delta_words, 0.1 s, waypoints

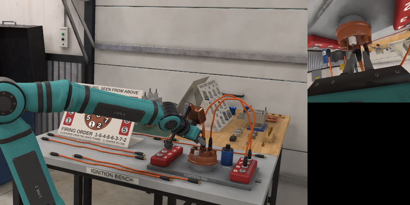R 203 404 1366, 63 55 55, -66 0 75, 23. Base. Camera 539, 1 18 98, 100 -5 0

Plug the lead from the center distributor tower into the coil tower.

R left 25 up 22 away 3 tipnear 4 cw 2 tipleft 6 B500500500
